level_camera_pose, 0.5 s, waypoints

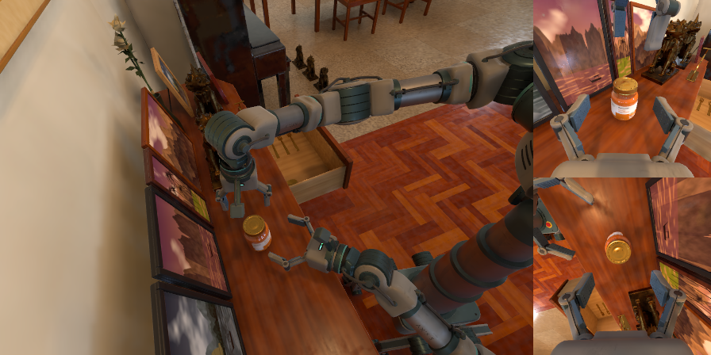R -116 503 321, -7 100 -1, -99 -7 -9, 87. L -43 574 265, -88 14 46, 47 0 89, 96. Base. Camera 897, -10 78 62, 99 13 0
R471626330493600499401493491087 L489644316412514546547500589096 B500500500

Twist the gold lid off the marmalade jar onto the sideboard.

R471634328500600501400500504087 L490653319411514543543499590096
